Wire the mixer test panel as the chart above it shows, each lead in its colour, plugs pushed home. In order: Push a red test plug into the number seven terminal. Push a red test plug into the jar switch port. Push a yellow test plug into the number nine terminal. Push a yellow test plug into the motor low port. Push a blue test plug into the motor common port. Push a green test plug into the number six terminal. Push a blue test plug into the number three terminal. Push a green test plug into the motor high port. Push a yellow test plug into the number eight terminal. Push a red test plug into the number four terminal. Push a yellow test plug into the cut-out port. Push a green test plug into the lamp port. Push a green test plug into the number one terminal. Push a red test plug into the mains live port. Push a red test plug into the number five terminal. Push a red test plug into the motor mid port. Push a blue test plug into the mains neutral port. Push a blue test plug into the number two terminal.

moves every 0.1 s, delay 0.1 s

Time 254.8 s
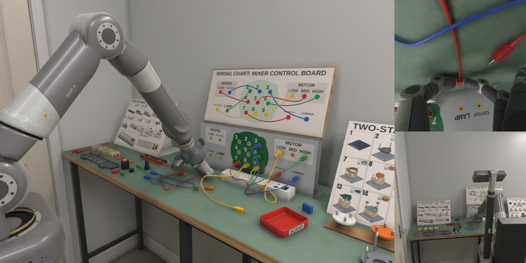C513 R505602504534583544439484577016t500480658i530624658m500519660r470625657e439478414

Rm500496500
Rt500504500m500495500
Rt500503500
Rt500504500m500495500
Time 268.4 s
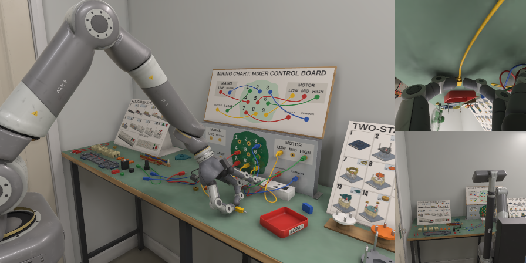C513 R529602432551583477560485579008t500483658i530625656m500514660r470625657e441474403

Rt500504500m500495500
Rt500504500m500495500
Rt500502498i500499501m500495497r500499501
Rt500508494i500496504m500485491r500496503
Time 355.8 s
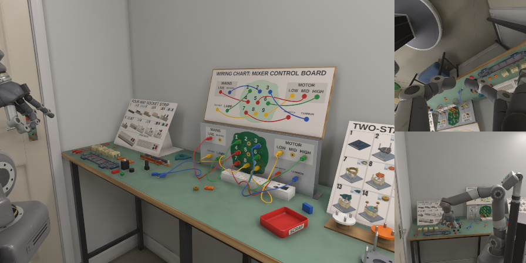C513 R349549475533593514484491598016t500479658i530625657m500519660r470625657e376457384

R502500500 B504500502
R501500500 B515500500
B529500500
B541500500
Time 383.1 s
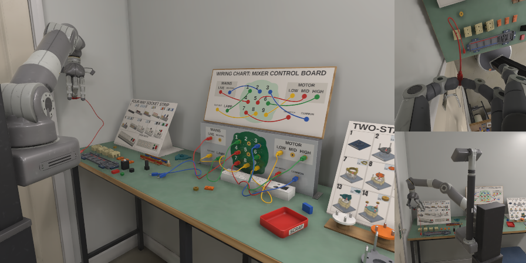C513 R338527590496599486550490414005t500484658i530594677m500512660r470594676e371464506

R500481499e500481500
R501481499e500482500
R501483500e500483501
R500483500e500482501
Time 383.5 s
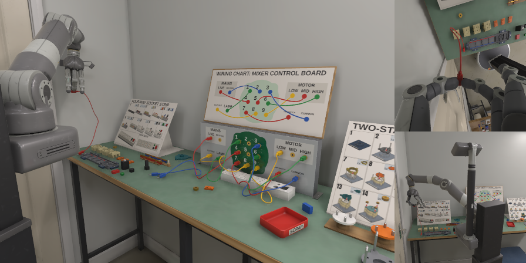C513 R338518590496599486550490414005t500484658i530594677m500512660r470594676e371456506

R500483500e500481501
R500481500e499481500
R500481500e500481500
R500481500e500481500
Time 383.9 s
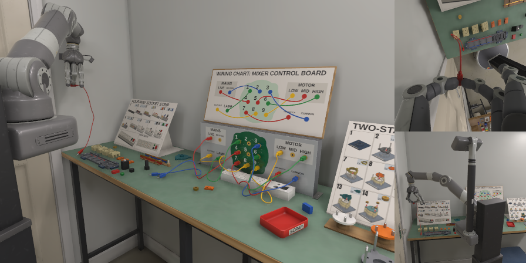C513 R338510590496599486550490414005t500484658i530594677m500512660r470594676e371448506

R501481500e500481500
R500480499e500481500
R500480499e500482500
R500482500e500483501
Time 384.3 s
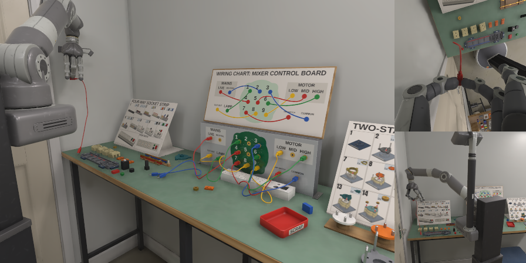C513 R338501590496599486550490414005t500484658i530594677m500512660r470594676e371440506

R500482500e500482501
R501482500e500481500
R501482500e500481500
R500483500e500481501
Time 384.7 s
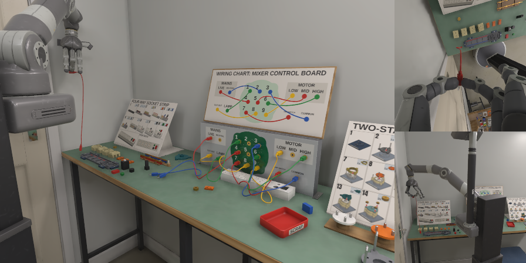C513 R338493590496599486550490414005t500484658i530594677m500512660r470594676e371431506

R500487500e501481501
R500491500e501486500
R500495499e500493500
R500498499e500498500
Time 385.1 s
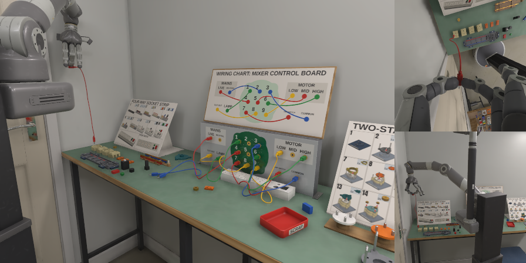C513 R338489590496599486550490414005t500484658i530594677m500512660r470594676e371425506

hold
hold
hold
hold
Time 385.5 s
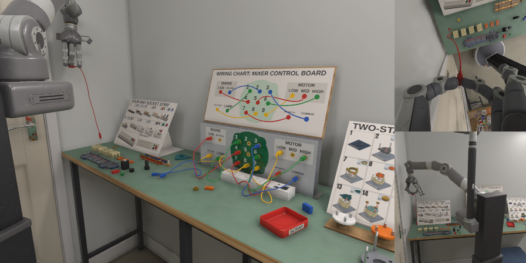C513 R338489590496599486550490414005t500484658i530594677m500512660r470594676e371425506

hold
hold
hold
hold
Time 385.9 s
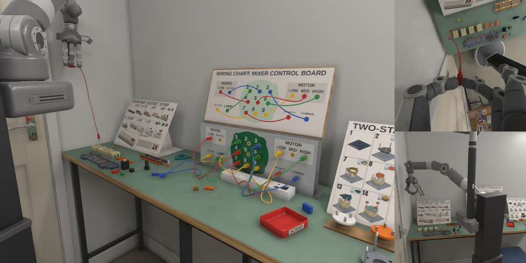C513 R338489590496599486550490414005t500484658i530594677m500512660r470594676e371425506

hold
hold
hold
hold
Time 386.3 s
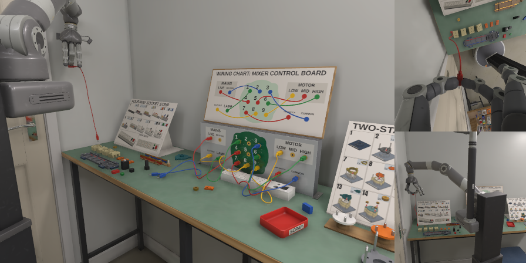C513 R338489590496599486550490414005t500484658i530594677m500512660r470594676e371425506

hold
hold
hold
hold
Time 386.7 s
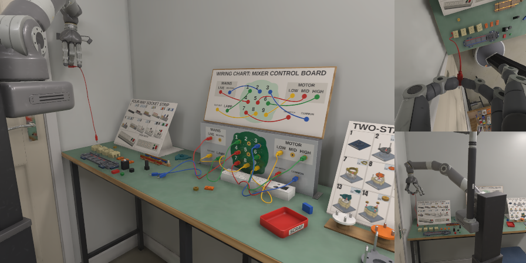C513 R338489590496599486550490414005t500484658i530594677m500512660r470594676e371425506

hold
hold
hold
hold
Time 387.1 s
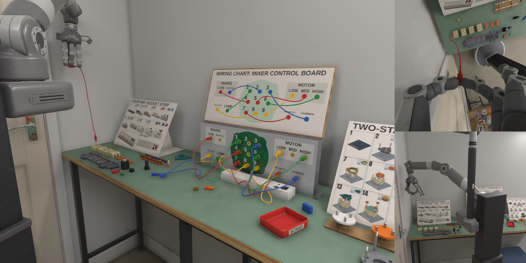C513 R338489590496599486550490414005t500484658i530594677m500512660r470594676e371425506

hold
hold
hold
hold
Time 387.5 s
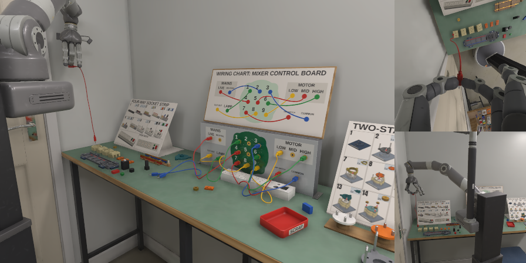C513 R338489590496599486550490414005t500484658i530594677m500512660r470594676e371425506

hold
hold
hold
hold
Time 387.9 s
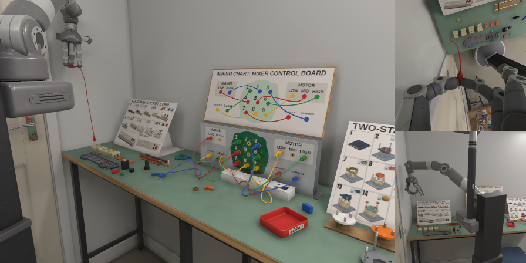C513 R338489590496599486550490414005t500484658i530594677m500512660r470594676e371425506

hold
hold
hold
hold
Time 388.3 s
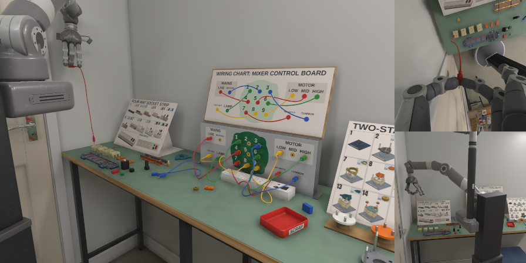C513 R338489590496599486550490414005t500484658i530594677m500512660r470594676e371425506

hold
hold
hold
hold
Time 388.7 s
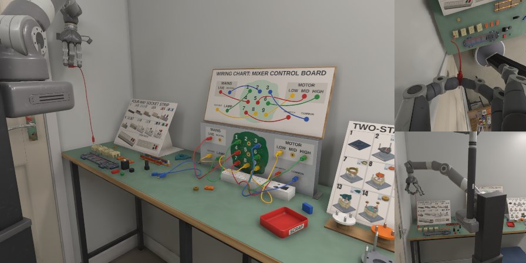C513 R338489590496599486550490414005t500484658i530594677m500512660r470594676e371425506

hold
hold
hold
hold
